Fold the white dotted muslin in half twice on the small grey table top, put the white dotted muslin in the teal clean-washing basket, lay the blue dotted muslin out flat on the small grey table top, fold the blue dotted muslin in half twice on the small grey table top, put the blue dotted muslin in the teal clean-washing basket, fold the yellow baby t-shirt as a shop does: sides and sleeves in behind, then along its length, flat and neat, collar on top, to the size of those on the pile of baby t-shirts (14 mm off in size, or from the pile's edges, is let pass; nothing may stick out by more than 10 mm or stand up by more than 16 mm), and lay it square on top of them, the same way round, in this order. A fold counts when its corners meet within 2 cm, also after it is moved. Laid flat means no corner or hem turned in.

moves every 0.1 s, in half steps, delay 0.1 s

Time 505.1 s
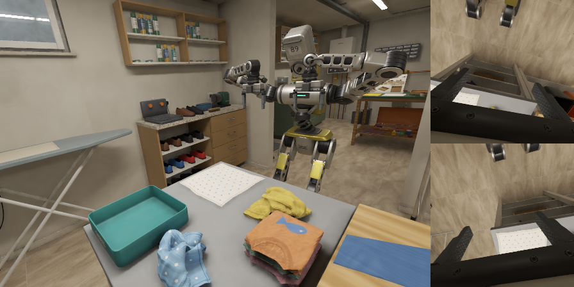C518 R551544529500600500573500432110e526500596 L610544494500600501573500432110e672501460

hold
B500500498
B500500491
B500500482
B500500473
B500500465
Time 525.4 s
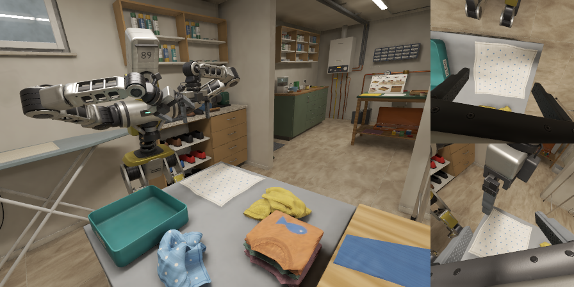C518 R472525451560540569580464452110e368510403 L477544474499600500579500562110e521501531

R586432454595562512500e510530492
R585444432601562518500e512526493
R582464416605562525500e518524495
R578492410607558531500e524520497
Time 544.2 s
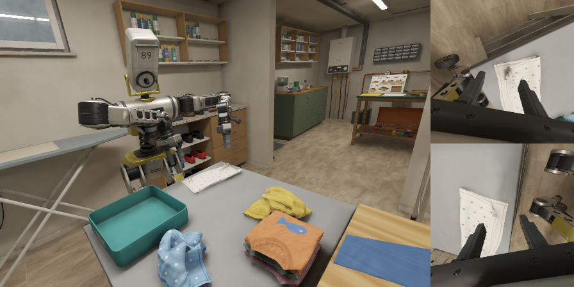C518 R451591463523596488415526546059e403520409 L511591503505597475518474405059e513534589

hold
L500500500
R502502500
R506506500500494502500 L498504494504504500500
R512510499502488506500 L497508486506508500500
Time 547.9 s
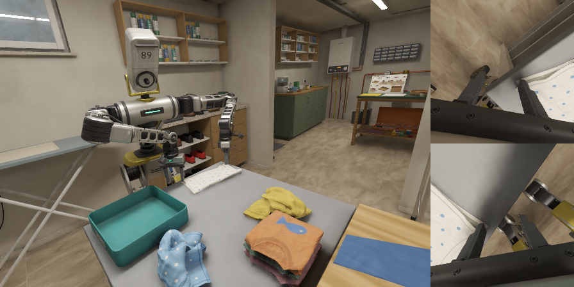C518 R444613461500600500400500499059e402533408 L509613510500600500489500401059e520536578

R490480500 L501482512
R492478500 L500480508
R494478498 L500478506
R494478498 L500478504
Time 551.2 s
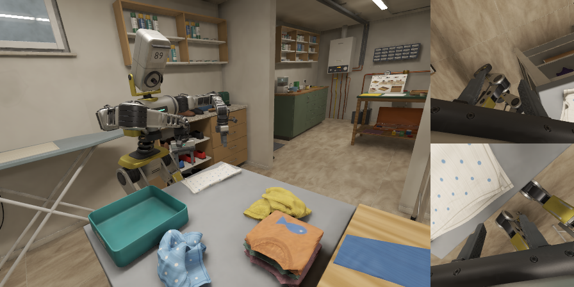C518 R457600475500600501402500479059e433525410 L507600542499600500516500401059e495535612

R508490496502534500500 L514490453500514502500
R510492498502536500500 L516490449498514502497
R510490498502538500500 L516488447498514502500
R510490498502538498500 L516490449500514502500
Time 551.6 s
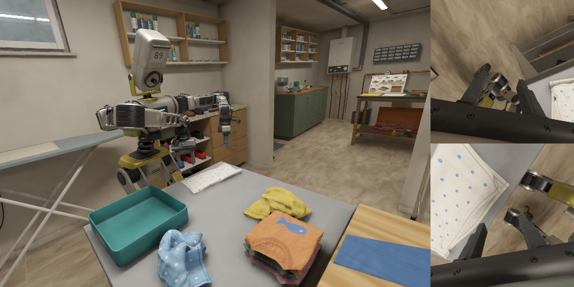C518 R459598474501600502400501509056e432525409 L511597530497600500505500400053e504534602

R510490498502538498500 L514490451500516502500
R512492499502536500497 L514492449500516502496
R512492501502536500500e500494500 L514492449500516502500
R512492501504538500497e500490504 L514494451500516502500
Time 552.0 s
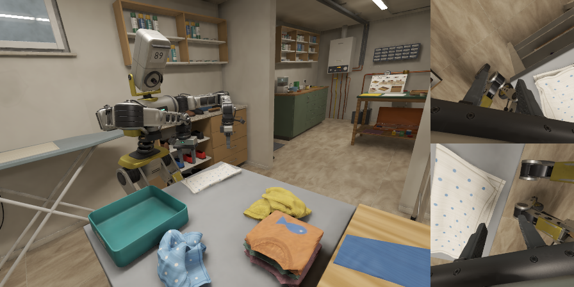C518 R461596474502600503406501533053e431524409 L513596520496600501494501400049e511534591

R514494501504538500500 L512494453498516502500
R514496499502536500500 L512496453500516502497e520490455
R514496501502536498500 L512496453500516502500
R514496501502538498497 L510498456500516502500
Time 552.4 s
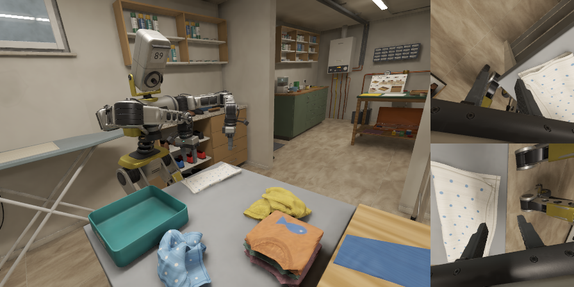C518 R464595474504600505418500558052e431523409 L516595510494600501482500402046e515532581

R516498503502538500500 L508500458500516502500
R516500503502538500500 L508500458500516502495
R516500503502536498500 L508502458500518502500
R518500505502536498500 L508502458500518502500
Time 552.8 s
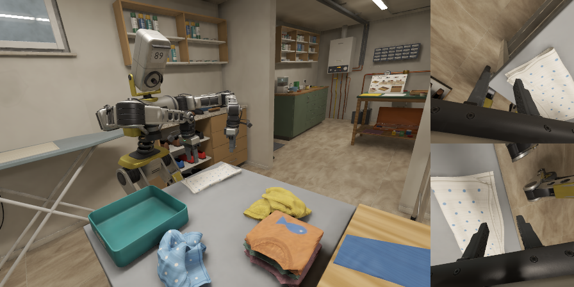C518 R468595475506600505441500580049e432523410 L518595500492600503468500405041e518533571

R520500509502538498500 L508504458500518502500
R520500509502538498496 L508506458500518502496
R523500511502536498500 L506506460500518500500
R523500511502536498500 L506506460500518500500
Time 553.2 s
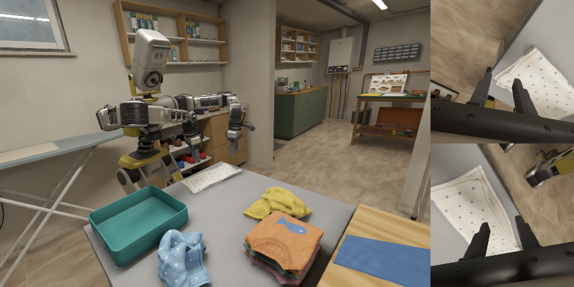C518 R472595477509600504462499593045e435524412 L519596492492600504457500410037e519534561

R523500511500538496500e517494519 L506506462500518502500
R525500513500538496500e517492519 L506506464500518502496
R527500515500538496500e519494523 L505506466500518502500
R527500515500536498496 L505508468502518502500
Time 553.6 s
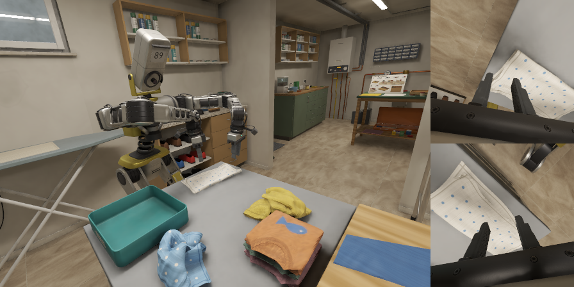C518 R478595479512599501490500599045e439523417 L520597484491599506445500417033e519534552

R527500515500536498500 L503508470502516500500
R527500515500538498500 L503508474500516500500
R529500515500538496500 L501508480500516500500
R531500517500538498497 L501506484500514500500
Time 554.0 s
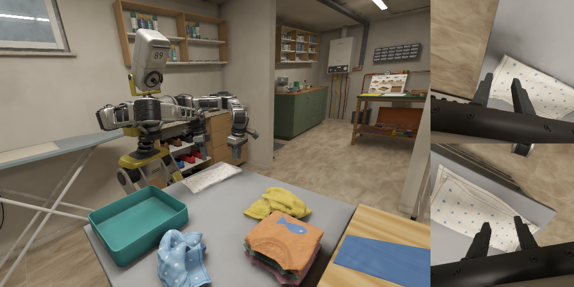C518 R484595483513599497518500598041e443523422 L521599478491599508435500424033e518536545

R531502519500536498500 L499506488500514500500
R533504519498536498500 L500506492500514502500
R533506519498538498500 L498506494502512502500
R533508519498538498497e522500543 L498506494502510500500
